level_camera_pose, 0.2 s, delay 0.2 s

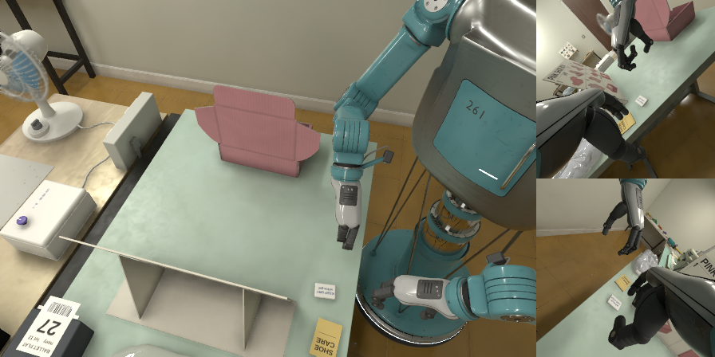R 152 712 421, 0 100 0, -13 0 -99, 27, tips 16 18 106, 16 76 107, 6 43 74. L 242 712 254, -1 100 0, 93 1 -36, 66, tips 15 -7 125, 21 -87 125, 4 -88 125. Base. Camera 850, -2 78 63, 100 3 0
R538678355500600500487500401027t500500500i500500500m500500500 L561678313499600500593501464066t500500500i500500500m500500500 B500500500

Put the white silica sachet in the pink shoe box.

R535684349500600500488500401027 L550683311499600500594501465066
